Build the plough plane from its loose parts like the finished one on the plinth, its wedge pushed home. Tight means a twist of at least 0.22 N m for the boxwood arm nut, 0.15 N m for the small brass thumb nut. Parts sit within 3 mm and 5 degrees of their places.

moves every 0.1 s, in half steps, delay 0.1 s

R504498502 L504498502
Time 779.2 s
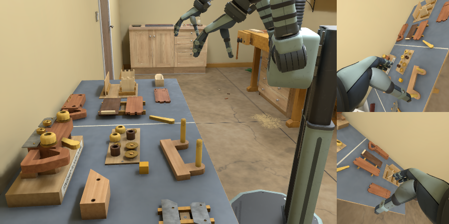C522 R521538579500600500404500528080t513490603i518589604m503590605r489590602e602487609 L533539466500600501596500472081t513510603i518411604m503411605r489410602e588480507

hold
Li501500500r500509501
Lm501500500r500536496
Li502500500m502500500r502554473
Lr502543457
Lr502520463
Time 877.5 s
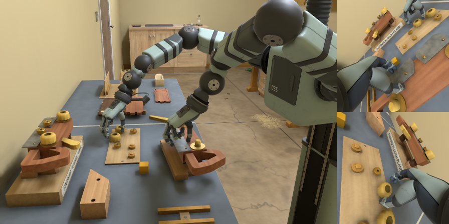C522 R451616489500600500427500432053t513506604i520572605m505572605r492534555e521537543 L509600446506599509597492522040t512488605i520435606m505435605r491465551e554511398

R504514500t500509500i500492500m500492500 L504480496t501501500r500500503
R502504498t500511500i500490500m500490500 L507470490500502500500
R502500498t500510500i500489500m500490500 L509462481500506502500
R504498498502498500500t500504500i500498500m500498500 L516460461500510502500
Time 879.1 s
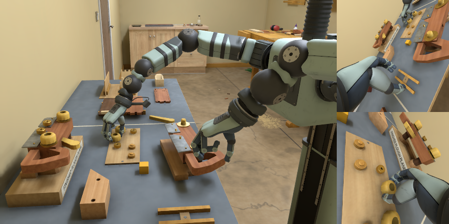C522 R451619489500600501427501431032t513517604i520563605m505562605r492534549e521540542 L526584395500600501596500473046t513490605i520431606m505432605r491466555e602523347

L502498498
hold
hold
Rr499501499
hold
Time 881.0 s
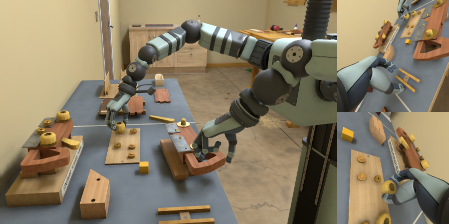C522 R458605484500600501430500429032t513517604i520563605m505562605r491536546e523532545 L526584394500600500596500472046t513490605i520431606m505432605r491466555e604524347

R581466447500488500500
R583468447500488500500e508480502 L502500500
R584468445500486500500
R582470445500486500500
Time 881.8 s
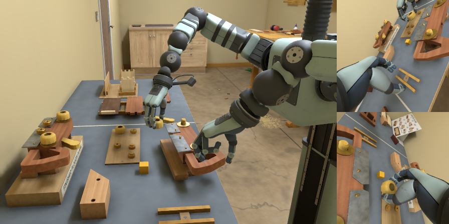C522 R493593460500600501445500416032t513517604i520563605m505562605r491536546e527520543 L526584394500600500596500472046t513490605i520431606m505432605r491466555e604524347

R586484445500486500500e497482460
R586484445500488500500e497484456
R581488447500488498500
R573490452500488498500
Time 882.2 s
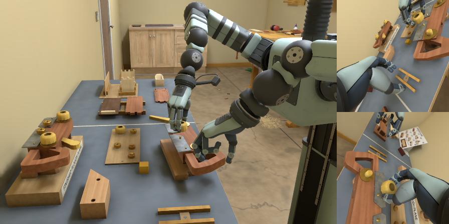C522 R511589447500600501454500411032t513517604i520563605m505562605r491536546e526515534 L526584394500600500596500472046t513490605i520431606m505432605r491466555e604524347

R556496465498490500500
R537502478498494500500
R519506491
R506506498
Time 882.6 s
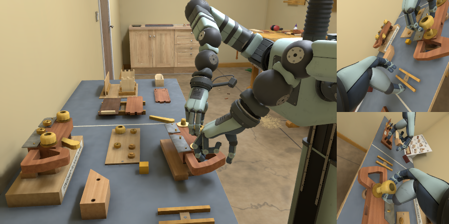C522 R521589440500600500459500409032t513517604i520563605m505562605r491536546e527512526 L526584394500600500596501472046t513490605i520431606m505432605r491466555e604524347

hold
hold
hold
R502504502
R500508502
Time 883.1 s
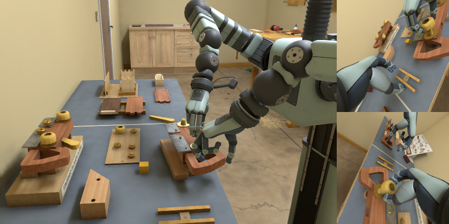C522 R521590440500600500459500409032t513517604i520563605m505562605r491536546e526513525 L526584394500600500596500472046t513490605i520431606m505432605r491466555e604524347

R498514502
R498518502
R500518502
R502514502
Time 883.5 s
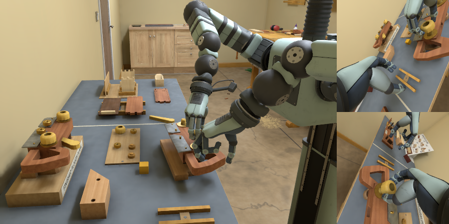C522 R521593440500600500459500409032t513517604i520563605m505562605r491536546e525514524 L526584394500600500596501472046t513490605i520431606m505432605r491466555e604524347

R502508502
R502506502500502502500
R502506502500514500500
R502506502500532500500
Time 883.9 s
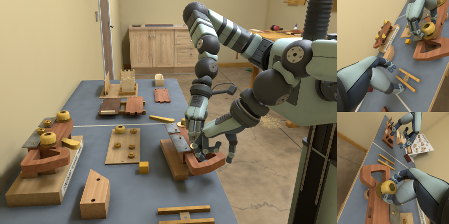C522 R521594439499600500459499409032t512517604i520562605m505561605r491536546e525515524 L526584394499600500596501472046t513490605i520431606m505432605r491466555e604524347

R502508502502560500500e508484438
R502508502502582500500e518480405
R502506502500586500500
R502504502500576500500
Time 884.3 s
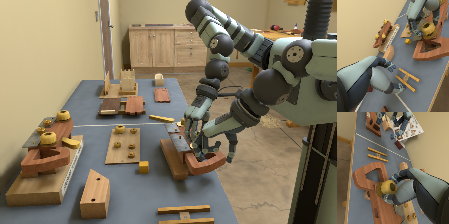C522 R521595440500600500426500432032t511517604i520562605m505561605r491536546e527511512 L526584394500600500596500472046t513490605i520431606m505432605r491466555e604524347

R500504502500550500500
Rt505518496
hold
hold
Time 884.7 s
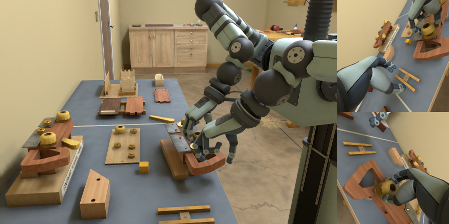C522 R521595439500600500407500463032t510516604i520561605m505561605r491536546e533508499 L526584394499600500596501472046t513490605i520431606m505432605r491466555e604524347

Rt504516497i499493499m500494498
Rt501507499i499497499m500498499
Rt499500500i500501500m500501500
R502504502500498500500t499500500 L502498502
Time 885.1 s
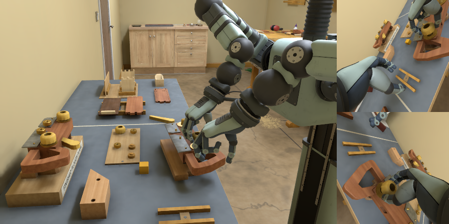C522 R521595439500600500407500464033t512516604i520562605m505561605r491536546e533508499 L526584394500600500596501472046t513490605i520431606m505432605r491466555e604524347

Rt500499500i500501500m500501500
Ri500501500m500501500
Rt500498500i500502500m500503500
R502496502500498500500t501495500i500506500m500506500r500499502
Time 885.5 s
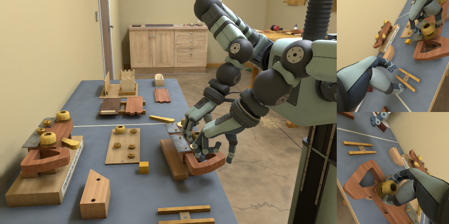C522 R521595439500600500407500463036t511514604i520563605m505562605r491536546e532508499 L526584394500600500596500472046t513490605i520431606m505432605r491466555e604524347

R502488502t501495500m500506500r500499504
R500478504t501500500i500501500m500501500r500500505
R496466508500498502500t501498500i500502500m500503500r501499505
R489460515500494502500t501497500i500504500m500504500r501499504
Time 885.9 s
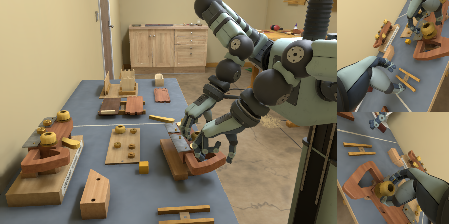C522 R520592440500600500408500462045t512510604i520568605m505568605r491535551e533507500 L526584394500600500596501472046t513490605i520431606m505432605r491466555e604524347

R472464532500488500500r500499504
R453474549500482500500e474510595
R436488564500476500500
R425500571500472500500
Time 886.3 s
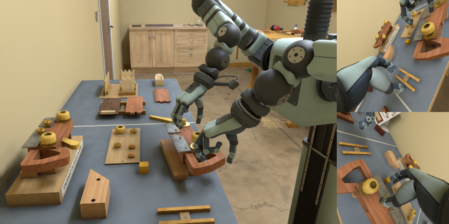C522 R513586447499600501412500452052t513507604i520572605m505572605r491534555e531505514 L526584394499600500596501472046t513490605i520431606m505432605r491466555e604524347

R423508573498470500500
R425512573500470500500
R425518573500470500500
R423524573500472502500
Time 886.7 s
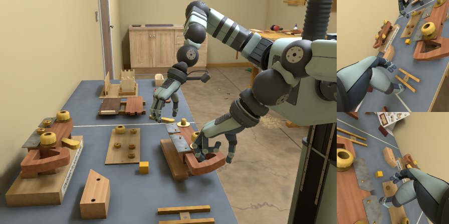C522 R496588463500600500425500434052t513507604i520572605m505572605r491534555e528514539 L526584394500600500596500472046t513490605i520431606m505432605r491466555e604524347

R423528573500472502500
R425526573500470502500e503546546
R425526573500470500500e500540530
R425528573502470500500e495532512
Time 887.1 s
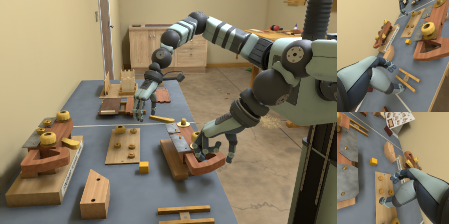C522 R479594479500600500440500420052t513507604i520572605m505572605r491534555e530524554 L526584394500600500596501472046t513490605i520431606m505432605r491466555e604524347

R425528571502470502500
R426526569500470502500
R430526568500472502500
R434526564500476502500
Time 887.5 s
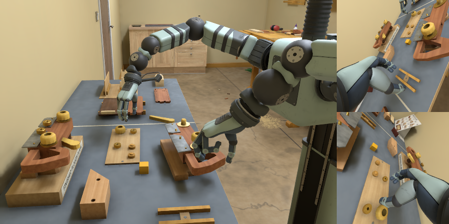C522 R463600494500600500459500409052t513507604i520572605m505572605r491534555e528530554 L526584394500600500596501472046t513490605i520431606m505432605r491466555e604524347

R449524549500480500500
R468520532500486500500
R485514515
R496508506
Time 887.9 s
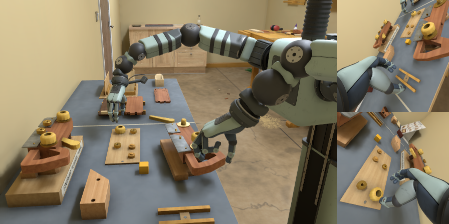C522 R453606504500600500472500404052t513507604i520572605m505572605r491534555e523535546 L526584394500600500596500472046t513490605i520431606m505432605r491466555e604524347

R502504502
hold
hold
hold
R504506502 L501498512500494500500t500503500i500497500m500497500
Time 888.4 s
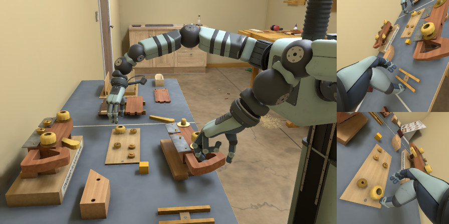C522 R453607504500600500472500404052t513507604i520572605m505572605r491534555e522536546 L526584394500600500596501472046t513490605i520431606m505432605r491466555e604524347

R506516504500502500500 L498498526500484500500
R505530508 L497498548500470498500
R505540508 L496498570500458500500
R505542508502500500500 L493496586498450500500e394412594
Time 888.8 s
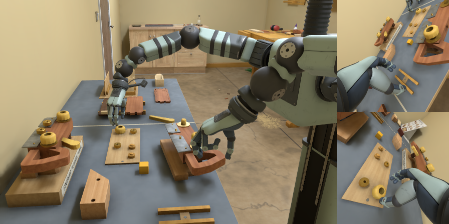C522 R453610504500600500471500404052t513507604i520572605m505572605r491534555e522538546 L526584399500600501599500484051t513492605i520428606m505429605r491466555e599519350

R504534504t500502500i500498500m500499500 L490496594498442500500e381408633
R502524502t500506500i500495500m500495500 L490496598500438500500
R502514500t500509500i500491500m500492500 L492494600500438502500e416430685
R504506500t500511500i500490500m500490500 L492496594500440502500e444448683
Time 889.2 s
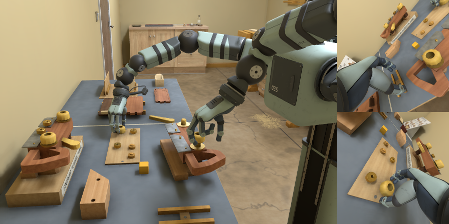C522 R453618506500600501471501404048t513509604i520570605m505570605r491534555e522542546 L524583419501600500597499524052t513493605i520428606m505429605r491466555e576500377

Rt500507500 L495500584502446502500e468472662
R504498498500498500500i500499500m500499500 L498504562502460502500e486488621
Rt501510498i499496499m500498499r500500498 L499508540500474500500e491500580
Rt502516496i499493498m500495498 L499508518500486500500
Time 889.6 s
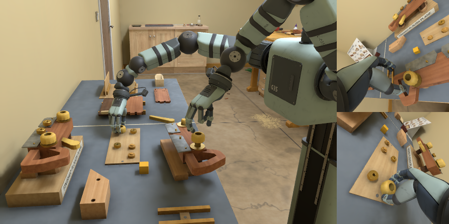C522 R454619506500600500471500404035t512515605i520563605m505562605r491534555e521542546 L522584437500600500581500559052t513493605i520428606m505429605r491466555e569492411

Rr500500498 L500506504
Rt501516496i499489498m500492498r500500498 L502504498
Rr500500498
Rr500500498
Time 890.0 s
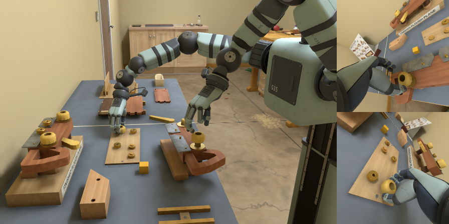C522 R453619506500600501472501404032t513518604i520564605m505562604r491534553e521542546 L522585439500600500577500564052t513493605i520428606m505429605r491466555e568493416

Rt501510498i499492499m500495499r500500498
Rr500500498
Rr500501498 L502498498
Rr500501498
R504498496 L502498496
Rr500501498
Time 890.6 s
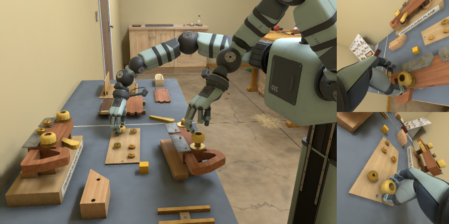C522 R454619506500600501472501404032t512517604i520563605m505562605r491535549e521542546 L522585439500600500577500564052t513493605i520428606m505429605r491466555e567493416

hold
hold
R502488498 L504508500
R504478498 L504520500
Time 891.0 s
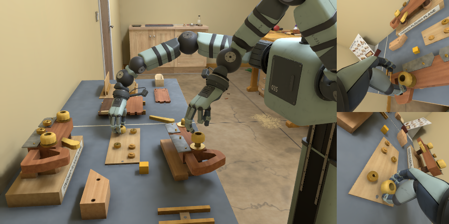C522 R454619505500600501472501404032t512517604i520563605m505562605r491536547e521542546 L522585439500600500577500564052t513493605i520428606m505429605r491466555e568493416

R506462496500496500500 L504530498500502500500
R512450495500490500500 L504534498t500499500m500502500
R525444488500474500500 L504530498t500496500i500503500m500505500
R541446485500458500500 L504520498t500492500i500507500m500508500
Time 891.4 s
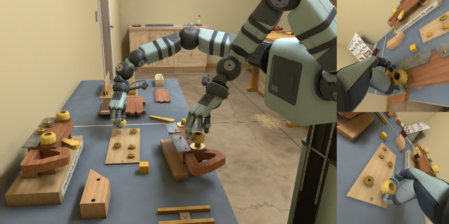C522 R455611505500600500477500403032t512517604i520563605m505561605r491536547e522538546 L522592439500600500578500563051t513492605i520428606m505430605r491466555e564495418

R558452476500440500500 L504510500t500490500i500510500m500510500
R568458470502424500500 L504502500500498500500t500491500i500510500m500505500
R574460467502418500500t502513498i499492499 L502500498t500497500i500505500
R576462467500416500500t502515497i499491499m500494499 Lt500498499i500503499m500502499
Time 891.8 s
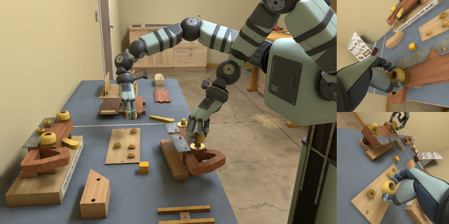C522 R467601499500600501525501403032t512517604i520563605m505561605r491536547e523529542 L522594439500600500577500564035t513484605i520437606m505437606r491466555e563497419

R576464469500416498500t502517496i499490498m500493498 Lt501491498i499505499m500505499r500500499
R576462469502416498500 Lt501484496i499508498m500508498r500500498
R576462467502418500500 Lt501483496i499509498m500508498
R574464467500418500500 Lt502482496i499510498m500509498r500500498
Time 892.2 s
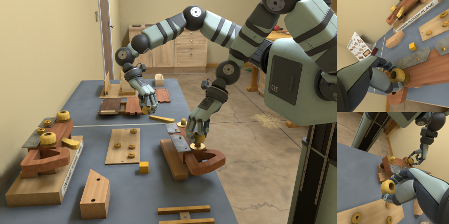C522 R483593492500600501578501437032t513517604i520563605m505561605r491536547e524518531 L522594439500600500577500564033t513483604i520438605m505438605r491466553e563497419

R574468469500418498500 Li499510498r500500498
R574472469502418498500 Lr500500498
R574480469502418500500 Lr500500498
R574490469500420500500
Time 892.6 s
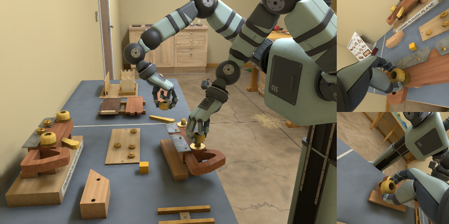C522 R498587485499600501600501494032t513517604i520563605m505561605r491536547e531506515 L522594439500600500577500564032t513483604i520438605m505439605r491466551e563497419

R566500472500428498500e548478405 Lr500499498
R556510477500440498500e544492409
R539516484500456498500
R525518490500474500500 Lr500499498
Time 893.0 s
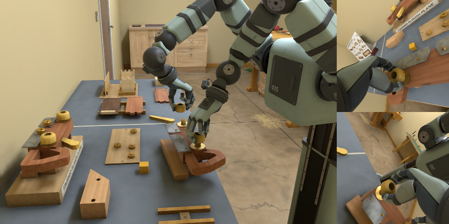C522 R511588480500600501590500543032t513517604i520563605m505561605r491536547e542499495 L522594439500600500577500564032t513483604i520438605m506439605r491465549e563497419

R512514497498488500500
R506508500
hold
hold
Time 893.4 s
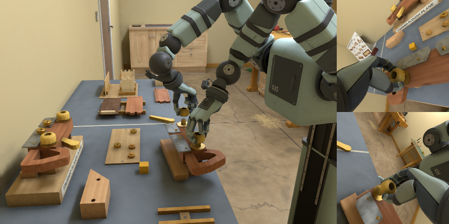C522 R513590479500600500587500550032t513517604i520563605m505561605r491536547e545500488 L522594439500600500577500564032t513484604i520438605m506439605r491464547e563497419

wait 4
R502500502 L502500502
hold
R502500500
hold
hold
R500502498
R500504496
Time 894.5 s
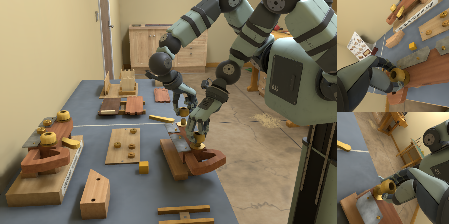C522 R513590479500600500587500550032t513517604i520563605m505561605r491536547e544500488 L522594439500600500577500564032t513483604i520438605m506439605r491464547e563497420

R500510494
R500514494
R502514496
R502510500
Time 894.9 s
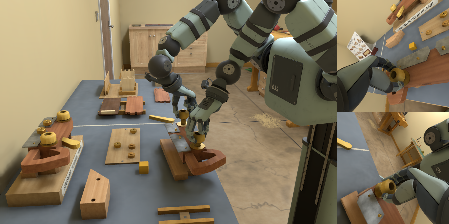C522 R512593478500600500587500550032t513517604i520563605m505561605r491536547e543502487 L522594439500600500577500564032t513483604i520438605m505439605r491464547e563497420

R502506502
R502504500t501517496
hold
hold
R502502500500546500500 L502500500500544500500
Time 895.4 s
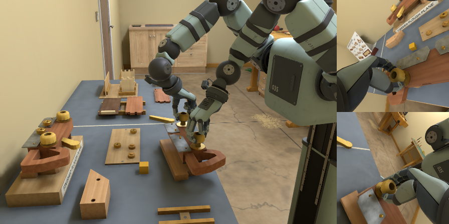C522 R512594478500600500587500550032t513517604i521563605m505561605r491536547e543502487 L522594439500600500577500564032t513483604i520438605m505439605r491464547e562497420

R502502500500590500500 L502500500502590500500
R502502502500602500500 L504500502502602500500e514506373
R504500500500598500500 L504502502500596500500
R504498498500594500500 L504502500500592500500
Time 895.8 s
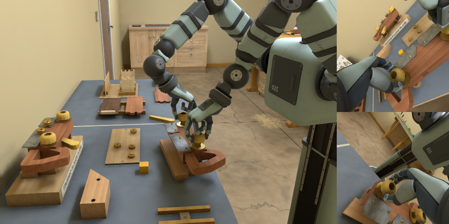C522 R512594478499600501600501502032t511518604i521563605m505561605r491536547e535502504 L522594439500600501598500518032t513483604i520438605m505439605r491464547e565496403

R504500500498592500500e493502604 L506502500500590500500
R504500500498592500500 L506502500500592500500e532534408
R504498498498600500500 L504502500500600500500e528526436
R504498500500608502500t503517497i498491499 L504502500500608500500
